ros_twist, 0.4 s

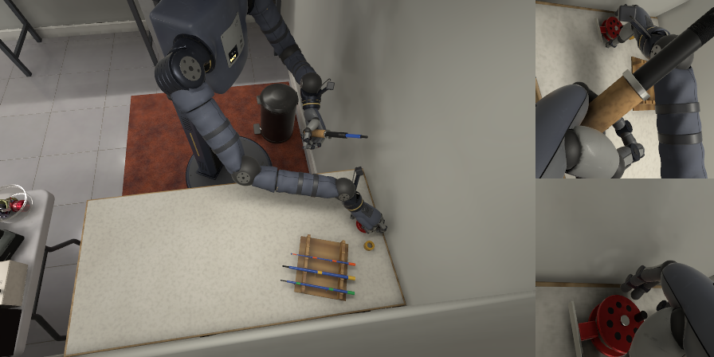R 722 -260 23, 13 -2 -99, 98 -13 14, 82, tips 15 -2 124, 24 95 126, 6 95 125, -10 40 67, -22 39 59. L 438 -160 210, -17 -97 -15, -80 5 60, 0, tips 21 -38 124, 21 -46 116, 5 -36 67, -9 -32 63, -15 -23 78. Base. Camera 495 -699 1032, -15 42 -90, 93 36 2

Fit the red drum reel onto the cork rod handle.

right_twist: {linear: {x: 0.000, y: -0.001, z: -0.002}, angular: {x: 0.00, y: 0.00, z: 0.00}}
right_gripper: {position: 0.072}
right_thumb: {thumb_x: -0.001, thumb_y: 0.015, thumb_z: 0.000}
right_index: {index_x: 0.000, index_y: -0.009, index_z: 0.001}
right_middle: {middle_x: 0.003, middle_y: -0.013, middle_z: 0.000}
right_ring: {ring_x: 0.000, ring_y: 0.000, ring_z: 0.000}
right_little: {little_x: 0.000, little_y: 0.000, little_z: 0.000}
left_twist: {linear: {x: 0.000, y: 0.000, z: 0.000}, angular: {x: 0.00, y: 0.00, z: 0.00}}
left_gripper: {position: 0.000}
left_thumb: {thumb_x: 0.000, thumb_y: 0.000, thumb_z: 0.000}
left_index: {index_x: 0.000, index_y: 0.000, index_z: 0.000}
left_middle: {middle_x: 0.000, middle_y: 0.000, middle_z: 0.000}
left_ring: {ring_x: 0.000, ring_y: 0.000, ring_z: 0.000}
left_little: {little_x: 0.000, little_y: 0.000, little_z: 0.000}
cmd_vel: {linear: {x: 0.000, y: 0.000}, angular: {z: 0.000}}
